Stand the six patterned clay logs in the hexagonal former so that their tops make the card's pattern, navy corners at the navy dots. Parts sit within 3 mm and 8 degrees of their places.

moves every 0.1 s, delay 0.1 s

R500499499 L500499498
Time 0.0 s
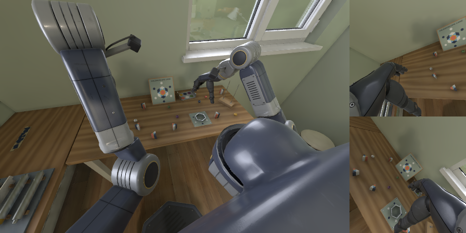C547 R532582367500600500438500579096t515488623i521606624m504606625r487607622l472604602e591584311 L445560330500600500562500421096t515512623i521394624m504394625r487393622l472396602e475576276

B503498495
B510491484
B519482468
B527473454
B534466443
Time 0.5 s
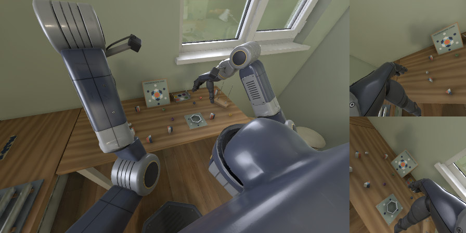C546 R532582368500600500438500579096t515488623i521606624m504606625r487607622l472604602e590584312 L446559330500600500562500421096t515512623i521394624m504394625r487393622l472396602e474576275

R501501501 B538462435
B539460431
B539460431
B536463436
L500499497 B531468444
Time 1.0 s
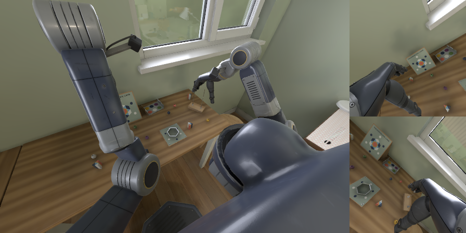C547 R532583367500600500438500579096t515488623i521606624m504606625r487607622l472604602e589584309 L446560330500600499562500421096t515512623i521394624m504394625r487393622l472396602e474575271

B525475456
B518484471
B508493487
hold
hold
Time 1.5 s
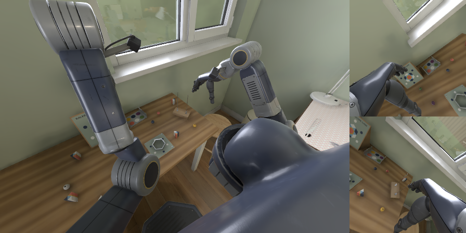C547 R532583366500600499438500579096t515488623i521606624m504606625r487607622l472604602e591584309 L445560329500600499562500421096t515512623i521394624m504394625r487393622l472396602e474575274

hold
hold
hold
hold
hold
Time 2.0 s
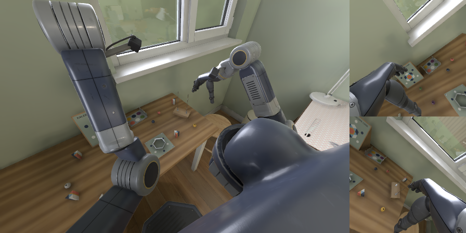C547 R532583367500600500438500579096t515488623i521606624m504606625r487607622l472604602e591584310 L445560330500600499562500421096t515512623i521394624m504394625r487393622l472396602e475575275

hold
hold
Ri501500500m501500500r500484501l500495502
Ri502500500r500456492l502471507 L500500499
Rm502500500r502438465l506442491
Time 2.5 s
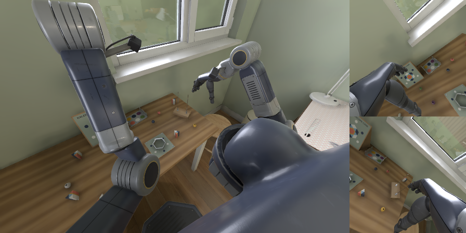C547 R532583367500600500438500579096t515488623i522605624m504606625r487597623l472601604e591584311 L445560330500600500562500421096t515512623i521394624m504394625r487393622l472396602e475575275

Ri502500500r503452448l507441463
Rr502478457l505466455
Rl501493468
Rr500500495l500501489
R500500500t500502501i500496501m500498500r500500496l500501494
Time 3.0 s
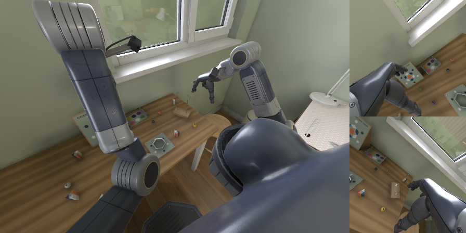C547 R532582367500600500438500579096t515488623i524605624m506606625r490540570l478539564e591584311 L445560330500600500562500421096t515512623i521394624m504394625r487393622l472396602e475576276

R499503507t500511501i500486501m500489500 L494499494e500500500
R498507518t500511501i500486501m500488500 L487499489e502500499
R497514534t500513501i500489500m500488500 L477500482e503499499
R495520547t500512500i500490500m500488500 L470500475e501499500
R491523552t500513500i500489500m500488500 L468499474e500497501
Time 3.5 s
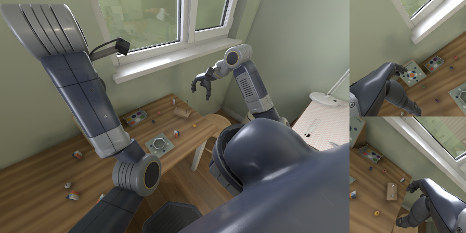C547 R531588378500600499438501579075t515501625i524590626m506593625r490540566l478539559e589585314 L438560324500600500562500421096t515512623i521394624m504394625r487393622l472396602e475576275

R487524552t500512500i500489500m500488500 L471499476e502493501
R482524551500496499500t500502500i500500499m500496500 L478499481e505490500
R477525549499492498500t501514499i499494499m500493499r500501498l501500499 L485499486e507491499
R469525544498489497500t500503500i500496500m500495500r500501500l501500500 L492499492e505495499
R460525537497487496500t500503500 Le504497499
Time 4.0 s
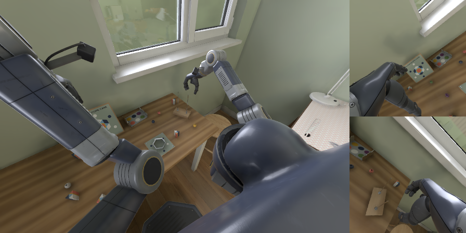C547 R522601407502600496432504573047t516517624i523578625m506579625r490540565l479540559e576582328 L426560314500600500562500421096t515512623i521394624m504394625r487393622l472396602e477572275

R454524531498487495500t500509499i500495500m500495500r501500500
R452525525498487495500t499500500i501500500m500499500r500500501
R458530518498487496500i500501500r500499500
R468533513499489497500r499500500
R482530507500492497500t500498500
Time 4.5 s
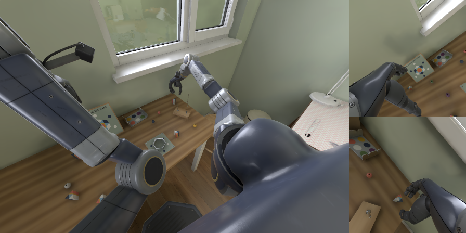C547 R499617421512599491417515554041t515519624i524575625m506575625r490540566l479539559e549575343 L426560314500600500562500421096t515512623i521394624m504394625r487393622l472396602e479571275

R492521502500494498500
R497511500
R499503499501499500500
hold
hold
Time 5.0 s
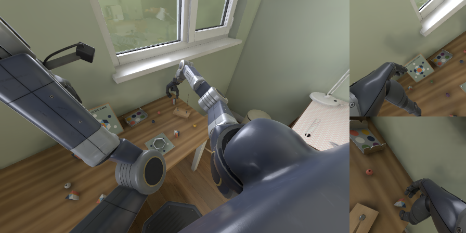C547 R496626423515599492414517548042t515518624i524576625m506575625r490540566l479539559e538575345 L426560314500600500562500421096t515512623i521394624m504394625r487393622l472396602e479571275

hold
hold
R500498497
R500497496 L499499497
hold
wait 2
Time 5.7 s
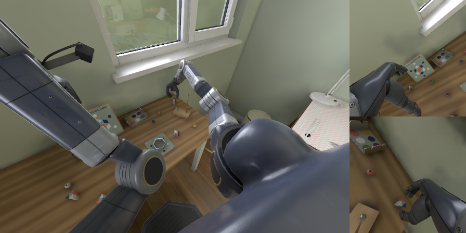C547 R496625422515599492414517548042t515518624i524576625m506575625r490540566l479539559e539575344 L426559314500600500562500421096t515512623i521394624m504394625r487393622l472396602e478571275

R499504498t500505500i500495500m500495500
R499510499
R500513499t500505500i500495500m500495500
R500512498t500504500i500495500m500495500
R500509498t500504500i500495500m500495500
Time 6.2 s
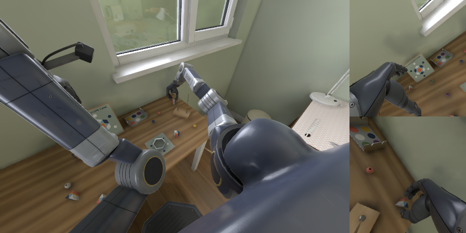C547 R496630422515599492414517548032t515523624i524570625m506570625r490540566l479539559e538576344 L426559314500600500562500421096t515512623i521394624m504394625r487393622l472396602e479571275

R500505498t500504500i500495500m500495500
R500502498t500504500i500495500m500495500
Rt500504500i500495500m500495500
Rt500504500i500495500m500495500
Rt500505500i500495500m500495500
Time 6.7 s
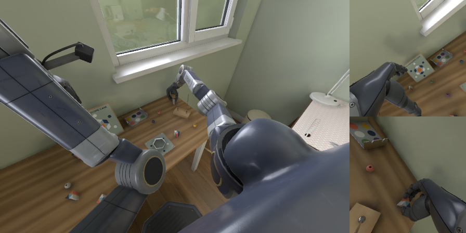C547 R496633422515599492414517548019t515529624i524562625m506562625r490540566l479539559e537578344 L426559314500600500562500421096t515512623i521394624m504394625r487393622l472396602e479571275

Rt500502500i500495500m500495500
Rt500499500i500494500m501500500
Ri500494499
Ri500493499m500501499
Rt500505499i499498499m500497499
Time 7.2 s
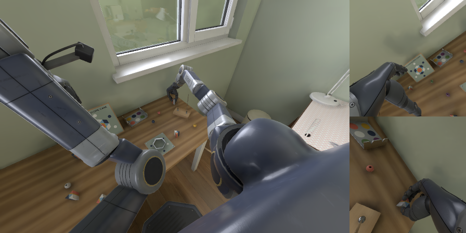C547 R496633422515599492414517548016t515528625i524556626m507560626r490540566l479539559e537578344 L426559314500600500562500421096t515512623i521394624m504394625r487393622l472396602e479571275

Rt501510498i499497499m499495499r500500499l500500499
R500497498t501514497i498496498m500494498r500500497l500500497
R500488498t501512497
R500476497500502500500t500508498r500500497
R496463492500506500500r500500497l501501498e515490500
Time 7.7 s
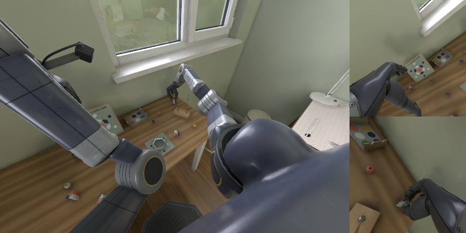C547 R496629422515599492414517548012t515530625i524555625m506560626r490540563l479540557e538577344 L426559314500600500562500421096t515512623i521394624m504394625r487393622l472396602e479571275

R490456484500511501500l501501498
R482468471500513501500t501509498r500500497l501501498
R474486459501513501500t501511497i499495498m499493497r500501497l500500498
R470497453501512501500t501512497l500500498
R469499452500513501500r500501497l500500498e509513494
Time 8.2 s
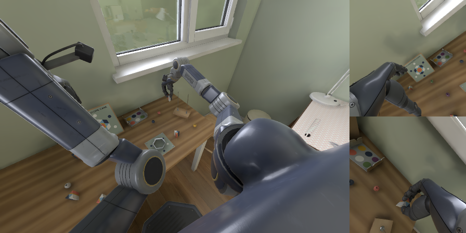C547 R487615408512599491426515565012t515530625i524554625m506559626r490540559l479541554e549579342 L426559314500600500562500421096t515512623i521394624m504394625r487393622l472396602e478571275

R471499450500513501500l500501498
R474499448500513501500r500501498
R479498447500513501500
R484499445500513500500e499510496
R491499444500514500500r500502499e500509496
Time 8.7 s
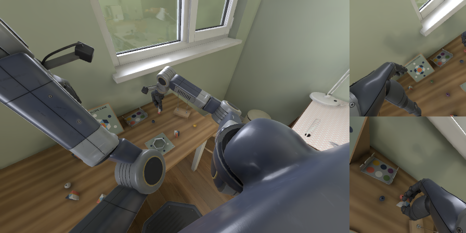C547 R473615381508599490444513582011t515531624i524554625m506559626r490541556l478542551e553587338 L426559314500600500562500421096t515512623i521394624m504394625r487393622l472396602e479571275

R497499443500514501500e500509496
R503499443500513501500e500510495
R507499443500513500500e497510496
R510500443500513500500e495504499
R511501444500513499500e496490507
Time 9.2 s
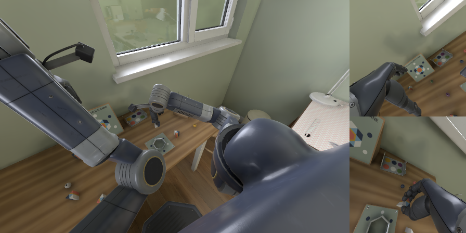C547 R474615350503599490466511593011t515531624i524554625m506559626r490543556l478542551e553592336 L426560314500600500562500421096t515512623i521394624m504394625r487393622l472396602e479571275

R510507451500512499500e495482510
R508514460500510499500e494484509
R505518475500508499500e494488507
R502517489500505499500t500511497m500492496e498489506
R501510496t499509498i499496499m500493497e500492503
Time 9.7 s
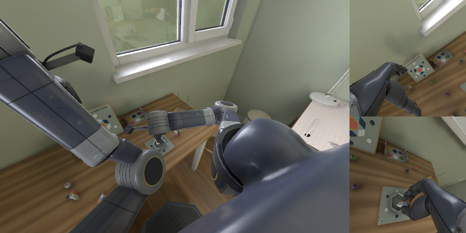C547 R478621330501600491485509598011t515531624i524554625m506559626r490543556l478542551e551586339 L426560314500600500562500421096t515512623i521394624m504394625r487393622l472396602e479571275

R500503498499501500500t499508498i499497499e500498500
Rm500494497
Rt500508498
hold
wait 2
R500500500
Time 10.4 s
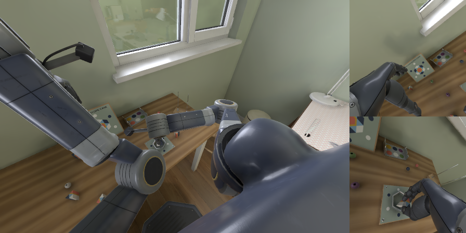C547 R478623330501599490486510598012t514530625i523554625m506559625r490543556l478542551e551585340 L426560314500600500562500421096t515512623i521394624m504394625r487393622l472396602e479571275

hold
hold
hold
R498499498499508497500e487488509
R497499498498514495500e476479513
R497503499499510497500e484484508
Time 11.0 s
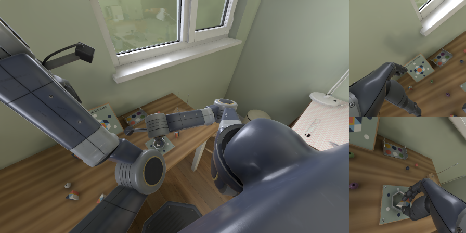C547 R478623330502599489491511599012t514530625i523554625m506559625r490543556l478542551e549583341 L426559314500600500562500421096t515512623i521394624m504394625r487393622l472396602e478571275

R499508499e497491503
R501510499e502494501
R501510499e501494501
R500510498e501494502
R499509498e498495501
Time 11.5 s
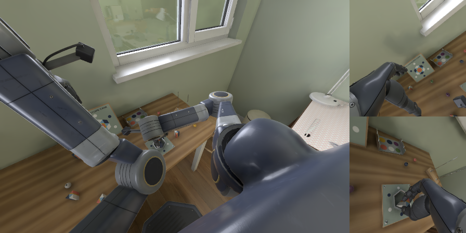C547 R478628330504599488500512599012t514530625i523554625m506559625r490543556l478542551e545577343 L426560314500600500562500421096t515512623i521394624m504394625r487393622l472396602e478571275

R499507498e500498501
R500504498
R501502499
hold
hold
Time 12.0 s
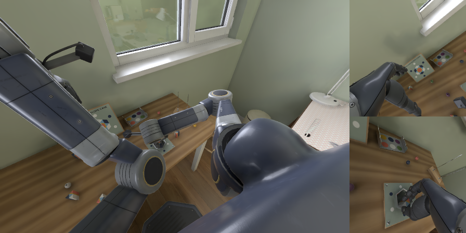C547 R478631329504599488500512599012t514530625i523554625m506559625r490543556l478542551e545576344 L426559314500600500562500421096t515512623i521394624m504394625r487393622l472396602e479571275

hold
Rt500504499i500499500m500497499
Rt500501500i500501500m500500501
Rt500499500i500502500m500502500
Rt500497500i500503500m500503500
Rt500496500i500504500m500504499
Rt501496500i500510500m500505500r500499502l500499501
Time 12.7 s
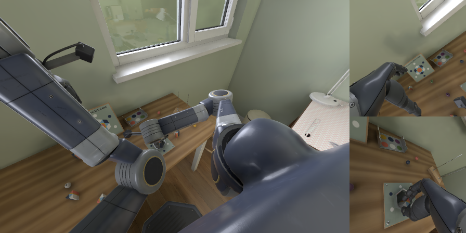C547 R478631330504599488500512599016t514528625i524557625m506562626r490543556l478542551e545576344 L426559314500600500562500421096t515512623i521394624m504394625r487393622l472396602e479571275

Rt501500500i500509500r500496503l500499504
Rr500499505l500499503
Rm501501500r500499503l501499506
Rr500501505l501499504
Rl501499504
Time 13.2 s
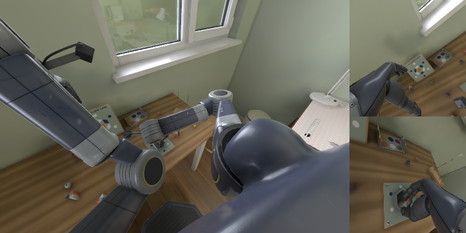C547 R478631329504599488500512599024t515527625i524566625m506566625r490541561l478540556e545576344 L426559314500600500562500421096t515512623i521394624m504394625r487393622l472396602e479571275

Rr500501503
Rt500501500r500500502
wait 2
Rr500499501
Li501500500r500508501l500502501
Li502500500m501500500r500538496l502520507
Li502500500m502500500r502563471l505552498
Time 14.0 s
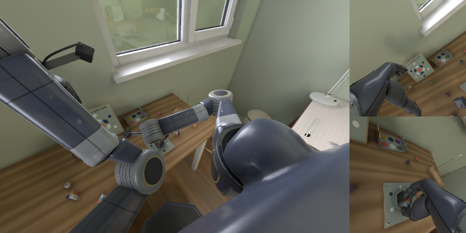C547 R478631329504599488500512599024t515528625i524566625m507566625r490540566l479539559e545576344 L426559314500600500562500421096t515512623i522394624m504394625r488398622l472397603e479571275

Lr502554450l507562471
Lr502527451l505542452
Li501500500r501505472
Ll500500484
Ll501500498
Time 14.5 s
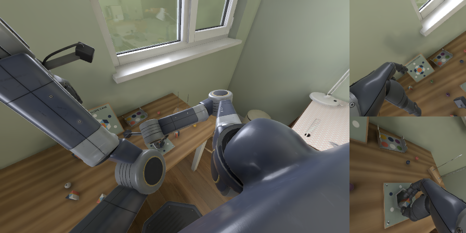C547 R478631329504599488500512599024t515528625i524566625m507566625r490540566l479539559e545576344 L426559314500600500562500421096t515512623i524394624m506394625r490460568l478461563e479571275

R500495499e500493502 L496504498500502500500t500492501i500511501m500508500r500500499l501500497
R500488499e498482504 L489512499500504500500t500488501i500515501m500512500e502502499
R499478499500499500500e497469506 L478523500500508500500t500488501i500514500m500512500e507498497
R500467499500498500500e498457505 L469534500500513500500t500488500i500511500m500512500e507493498
R510463503501497500500e514450499 L463542499501515500500t500487500i500512500m500512500e495499502
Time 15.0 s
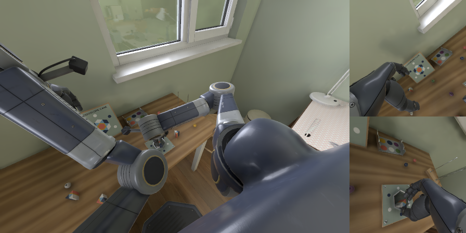C547 R478624330504599488499512599023t515528625i524566625m507566625r490540566l479539559e544568345 L419567314500600499554499416077t515500624i524410625m506406625r490460566l479461560e480571275

R526466512502495501500e542458489 L461544500501515500500t500487500i500513500m500512500e480508507
R540473520502494501500e566475477 L460543500500515501500t500488500i500512500m500512500e472514508
R549481524502494501500e577489464 L461543500500515501500t500489500i500505500m500512500e467514508
R551485526503494501500e578503453 L461543500501515500500t500492500i500505500m500505500e464515506
R551486526503494501500 L461544500501516500500t500498500m500505500e461514505
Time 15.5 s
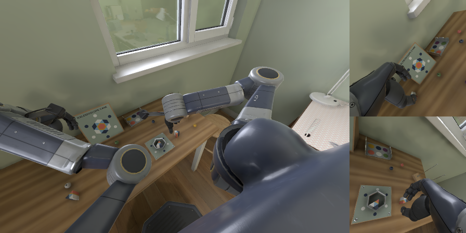C547 R496610339503600492489508599023t515528625i524566625m507566625r490540566l479539559e570550336 L398591315500600499528499404042t515482624i524426625m506425625r490460566l479461559e469574278

R552487526503494501500 L461545500501516500500t500498500i500502500e461514502
R552487526503494501500 L463546500501515500500t500493499i499504499m500505499r500500499e461515499
R547488524502494501500 L472541500501513500500t500498500i499500500m500501500e468514497
R537491519502496500500 L483532499501509500500i500499500e480511497
R530492515502497500500e510518474 L490524499501507501500
